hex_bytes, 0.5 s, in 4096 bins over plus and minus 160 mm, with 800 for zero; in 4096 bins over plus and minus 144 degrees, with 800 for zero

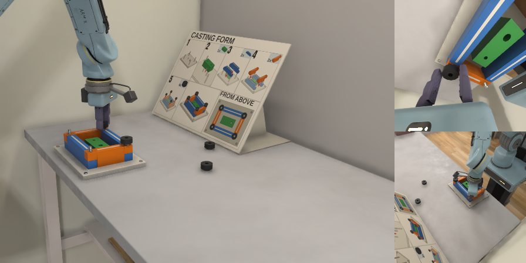R -241 322 1008, 0 100 0, -16 0 -99, 36. Camera 390, 1 31 95, 100 -4 0

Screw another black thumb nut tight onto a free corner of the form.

89879E8037FD8054FE80A
